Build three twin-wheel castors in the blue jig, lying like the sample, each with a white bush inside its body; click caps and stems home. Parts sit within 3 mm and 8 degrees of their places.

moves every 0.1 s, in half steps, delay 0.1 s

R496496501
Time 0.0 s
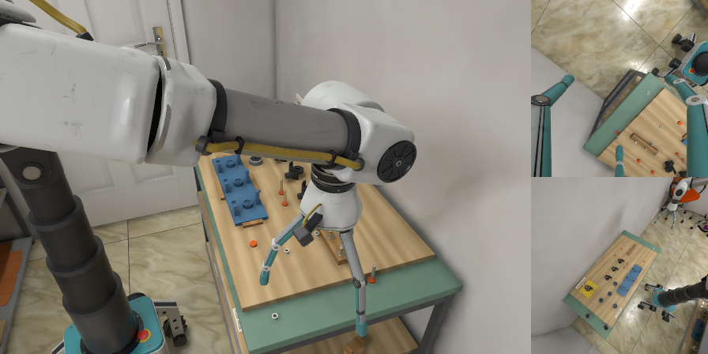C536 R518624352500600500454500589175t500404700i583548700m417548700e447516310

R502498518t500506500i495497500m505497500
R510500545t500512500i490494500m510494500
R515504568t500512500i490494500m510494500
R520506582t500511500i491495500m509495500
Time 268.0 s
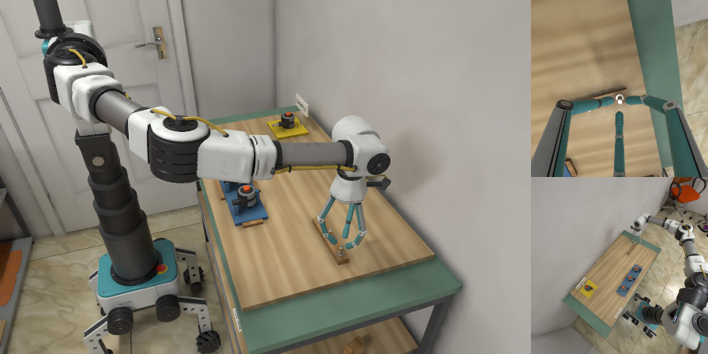C536 R540672423500600500454500411024t500482699i516510699m484509700e457583392

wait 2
Re503522503
Re498536502
Re497544503
Re497542505
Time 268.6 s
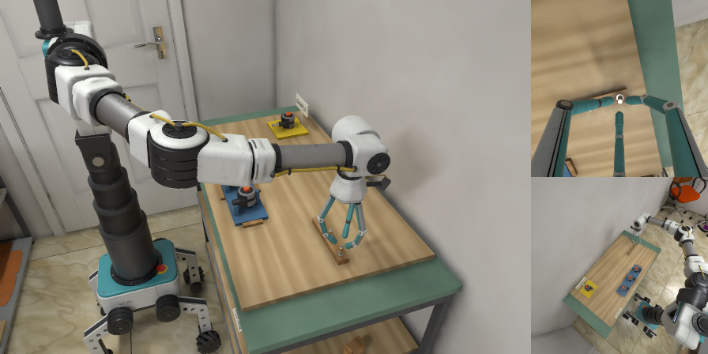C536 R540672423500600500454500411024t500482699i516510699m484509700e457585392

Re497542507
Re498544509
Re498544509
Re498544511
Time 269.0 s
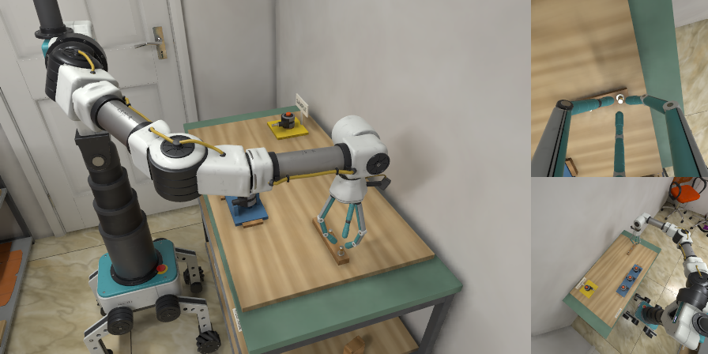C536 R540672423500600500454500411024t500482699i516510699m484509700e456593393

Re499544513
Re497546515
Re498546517
Re498550521
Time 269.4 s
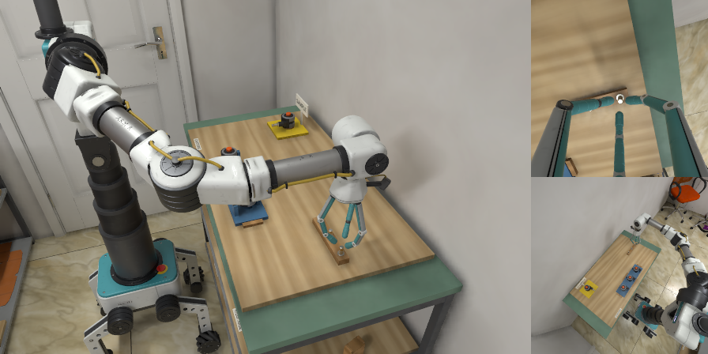C536 R540672423500600500454500411024t500482699i516510699m484509700e455600394

Re501548522
Re501548524
Re500548527
Re501548531
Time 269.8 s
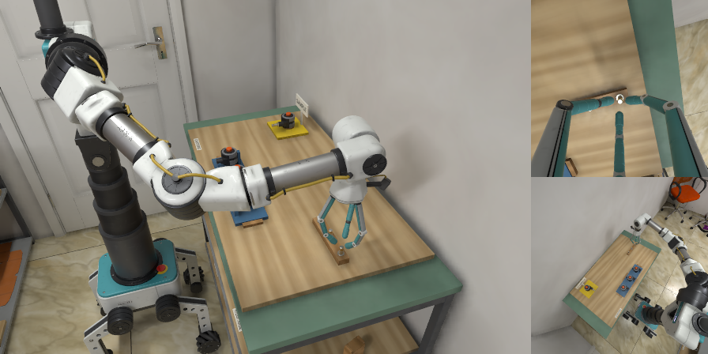C536 R540672423500600500454500411024t500482699i516510699m484509700e454608397

Re501546533
hold
hold
hold
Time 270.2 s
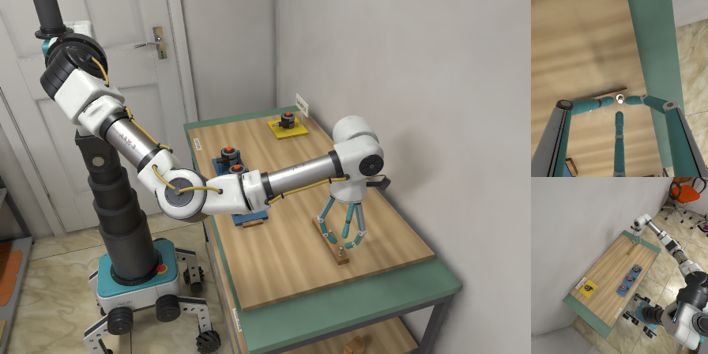C536 R540672423500600500454500411024t500482699i516510699m484509700e454616402

hold
R496498501
R496508501
R496518501
R498528500
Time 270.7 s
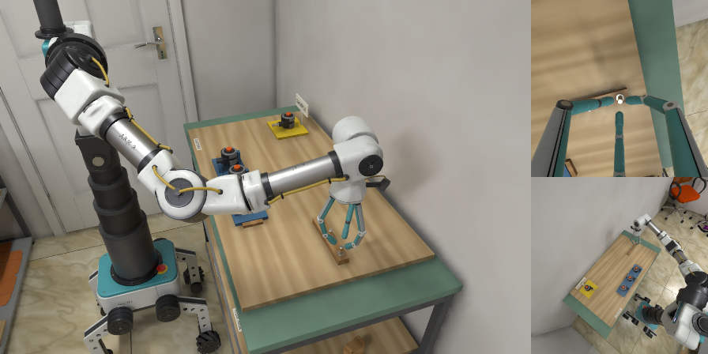C536 R540673423500600500454500411024t500482699i516510699m484509700e454617402

R498530500
R498530500
R498526500
R496518501
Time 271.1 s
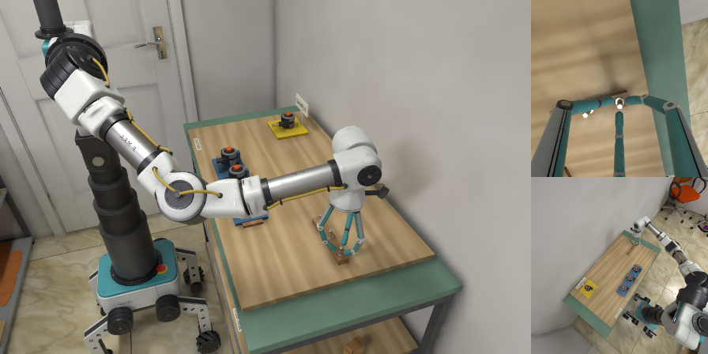C536 R540679423500600500454500411024t500482699i516510699m484509700e453618402

hold
hold
hold
Rt500502500i498498500m503499500
Rt500505500i496497500m505498500
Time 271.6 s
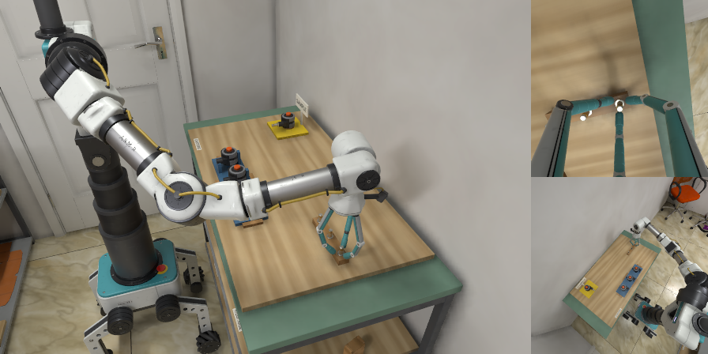C536 R540681423500600500454500411024t500482699i516510699m484509700e453619402

Rm505497500
Rt500505500i496498500m504497500
Rt500505500i496498500m504497500
Rt500505500i496498500m505497500
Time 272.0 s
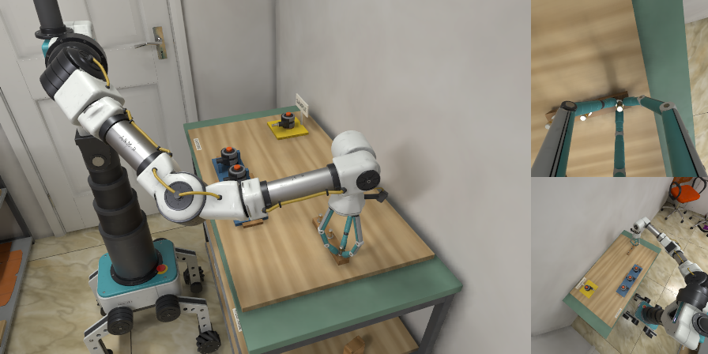C536 R540681423500600500454500411011t500489699i511506699m490506700e453619402

Rt500501500i496498500m505497500
Rt500504499i495497498m505497498
Rt500509496i489493495m511494494
Rt500514494i483490492m517490491
hold
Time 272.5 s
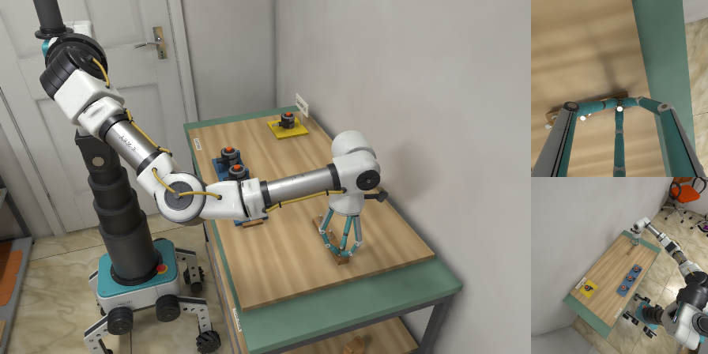C536 R540681423500600500454500411007t500490699i509505700m492504700e453619402

Ri483490492
hold
hold
hold
Re505486495
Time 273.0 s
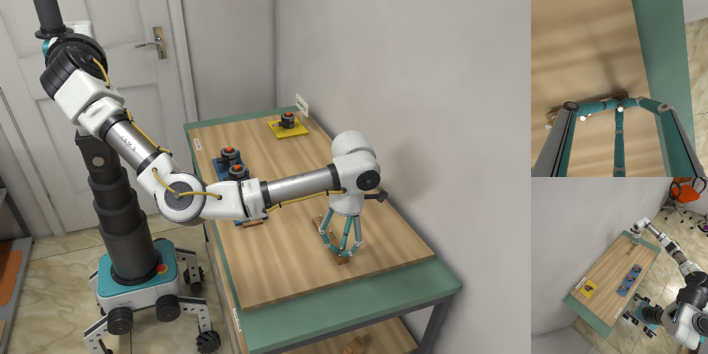C536 R540681423500600500454500411006t500492699i509505699m492504699e453619402

Re505472487
Re506462480
R498496500502500500500e506462480
Re506462482
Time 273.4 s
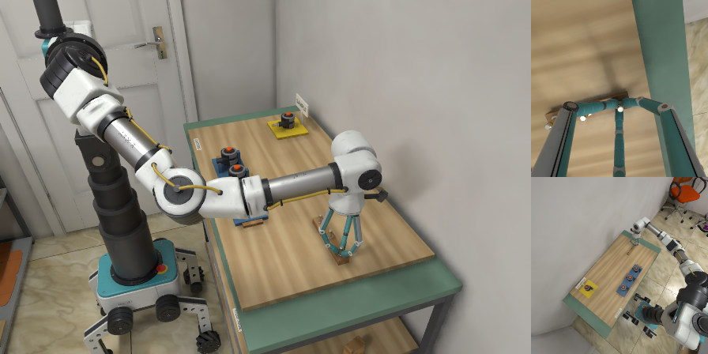C536 R540681423500600499454499411006t500492699i509506699m492504699e453615400

R498494500e507464486
R498476500e506468489
R496456501502500500500t500512496i484489492m517491492
R496450499518500500500
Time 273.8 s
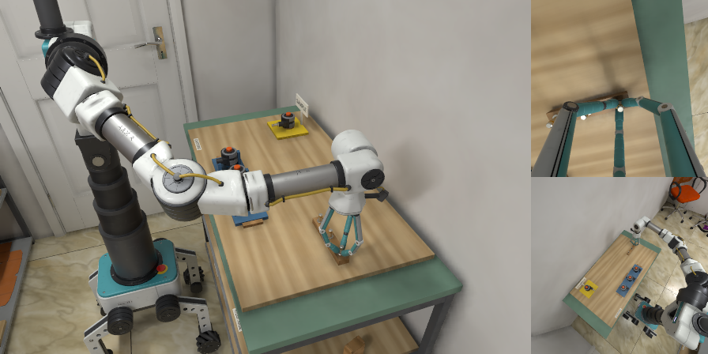C536 R540679423500600500454500411006t500492699i509506699m492504699e454609397

R495456495537498500500
R490464490553498498500
R486468491561498497500
R480470494562500494500
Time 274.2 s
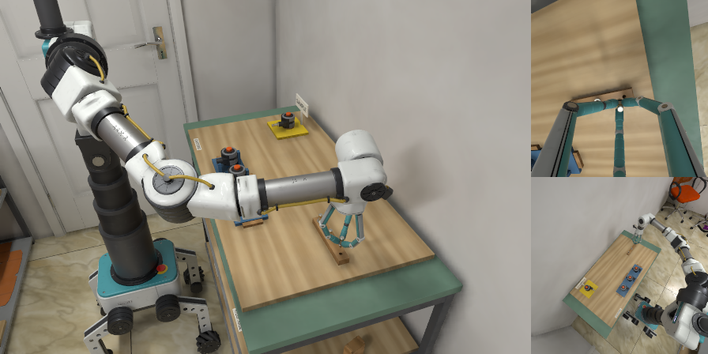C536 R539672423500597522455520413006t500491699i509505699m493504699e451607393

R475470497562500494500
R466472502561500490500
R456472506561502489500
R445474512556504485500
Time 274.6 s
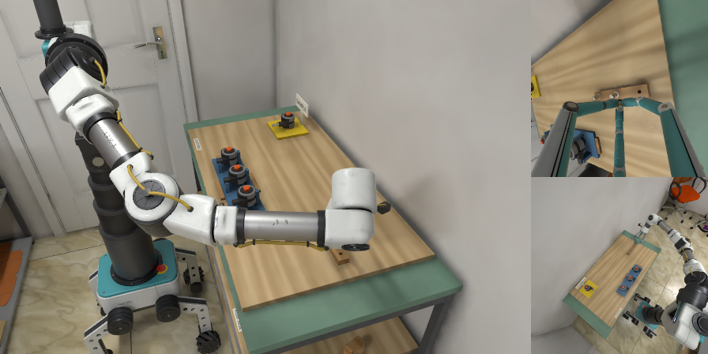C536 R535666425504582557457553427006t500491699i509505699m493504699e444610388

R436476518552506484500
R431478520546506484500e405530460
R429482522538508485500e402524462
R429486524530510487500
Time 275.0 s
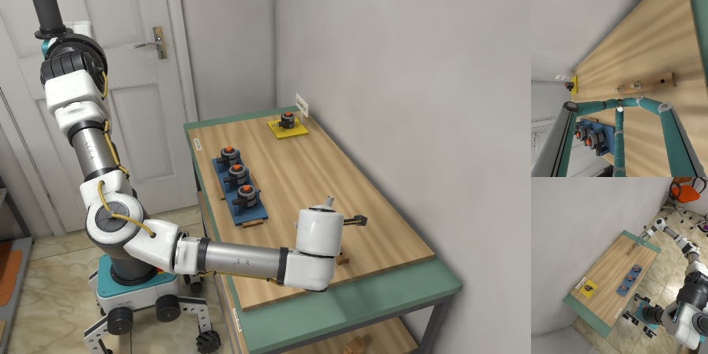C536 R526661429513560579461576448006t500491699i509505699m493504699e428615380

R430490526526510486500
R421492530525512484500
R407494535525518482500
R394494540522522481500
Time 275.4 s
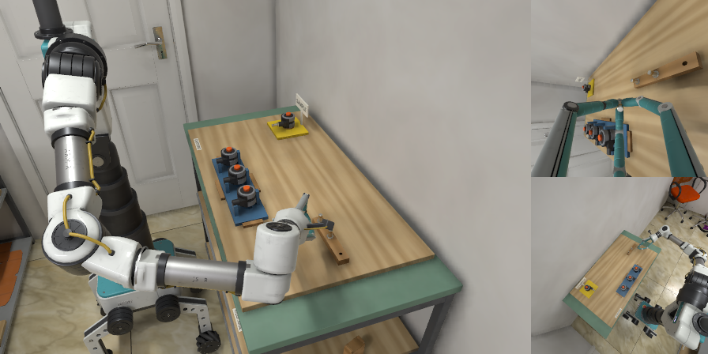C536 R514658435524545586466587464006t500491699i509505699m493504699e409621375

R379498547521530477500
R367502554519536473500
R360510560518544469500
R362512561514548470500e263554643
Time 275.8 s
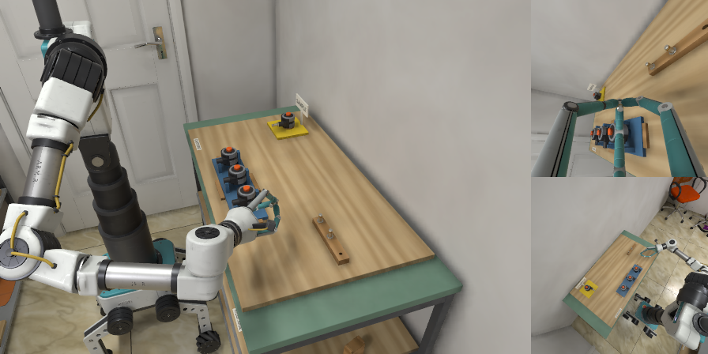C536 R494658443547530583474595481006t500491699i509505699m493504699e375636382

R370518562512552473500e275518657
R378524560511554475500e294488669
R390532557509556475500e318480696
R398540557507556476500e347474726
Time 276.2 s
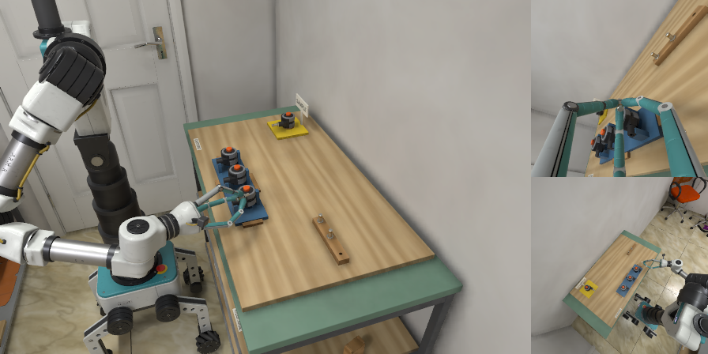C536 R473660452575514565487599494006t500491699i509505699m493504699e334641409

R414552556505556478500e389476746
R428562555504552483500e431474745
R455566545501538487500e474486676
R478560531501522494500e501500596
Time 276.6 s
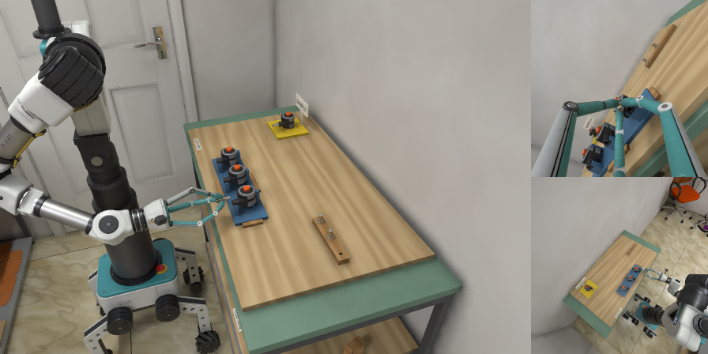C536 R459669460593502536498600500006t500491699i509505699m493504699e311636452

R495544515
hold
hold
hold
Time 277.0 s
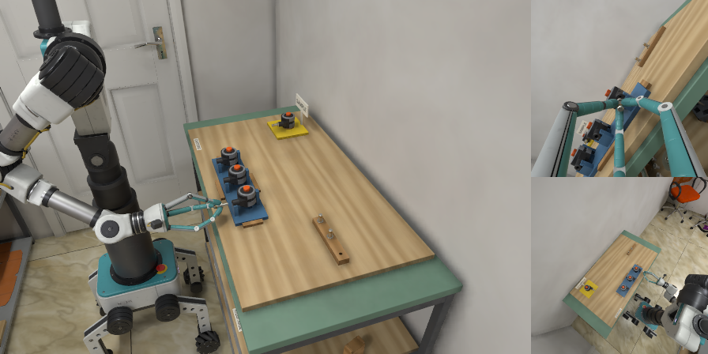C536 R457676462595500530500600500006t500491699i509505699m493504699e311637465

hold
R500498502
hold
R502500502
hold
R502500502i483489492m517492493
